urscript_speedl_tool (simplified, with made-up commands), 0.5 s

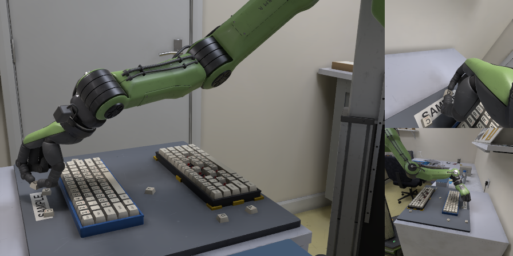R -286 317 704, -19 97 -16, -86 -9 50, 4, tips 18 32 107, 19 58 108, 7 43 68, -10 41 61. Base. Camera 364, 0 28 96, 100 -1 0

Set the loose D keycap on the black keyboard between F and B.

speedl(in_tool([-0.028, -0.067, -0.020, -0.04, 0.09, -0.41]), a=5)
rq_move(253)
set_thumb([0.000, 0.000, 0.000])
set_index([0.000, 0.000, 0.000])
set_middle([0.000, 0.000, 0.000])
set_ring([0.000, 0.000, 0.000])
set_base([0.000, 0.000, 0.000])
